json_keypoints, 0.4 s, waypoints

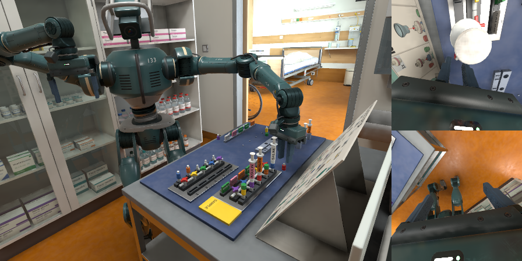R 361 -208 312, 0 0 -100, 0 -100 0, 110. L 566 448 64, -1 0 -100, -97 -24 0, 24. Base. Camera 1189 12 465, -91 19 -37, 23 97 -7
{"right": {"points": [361.0, -207.9, 432.2, 361.1, -142.8, 312.2, 361.1, -272.8, 312.2]}, "left": {"points": [567.2, 448.0, 183.5, 545.0, 442.9, 63.7, 587.9, 453.6, 63.4]}, "base": [0.0, 0.0, 0.000]}

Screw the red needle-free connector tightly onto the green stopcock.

{"right": {"points": [361.1, -207.9, 432.2, 361.1, -142.9, 312.2, 361.1, -272.9, 312.2]}, "left": {"points": [567.6, 446.6, 155.4, 545.5, 441.5, 35.5, 588.4, 452.2, 35.3]}, "base": [-0.1, 0.0, 0.000]}
